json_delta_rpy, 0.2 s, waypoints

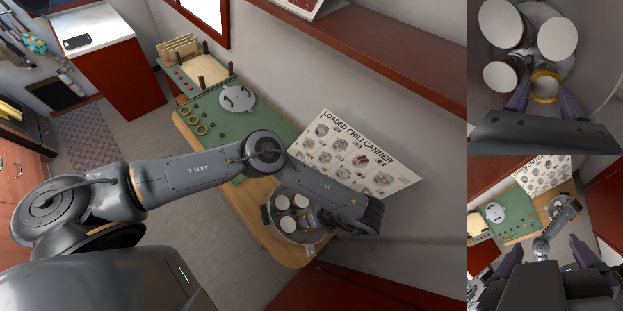R 450 -13 747, 16 11 -98, -31 -94 -16, 94. L 463 -129 112, 0 0 -100, 83 -55 0, 55. Base. Head 47 63. Camera 203 46 791, 31 33 -89, 73 -68 0

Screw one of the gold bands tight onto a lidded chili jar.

{"right": {"position": {"x": -0.2, "y": -0.1, "z": -0.2}}, "left": {"position": {"x": -0.2, "y": 0.4, "z": -4.9}, "rotation": {"roll": 0.0, "pitch": 0.0, "yaw": -8.0}}, "base": {"forward": 0.0, "left": -0.1, "turn_left": 0.0}}
